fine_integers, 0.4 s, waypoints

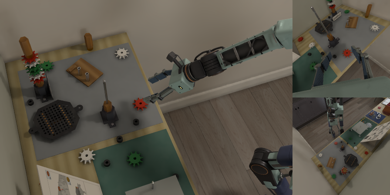R 650 28 950, 69 11 -71, 16 -99 0, 80. Base. Camera 360 806 2111, 21 -52 -83, -93 -37 0
65009,2827,94960,-28401,-2356,-11678,7950,0,0,0

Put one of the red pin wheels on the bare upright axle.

68166,916,87546,-25793,-8773,-10125,7951,-2,2,0
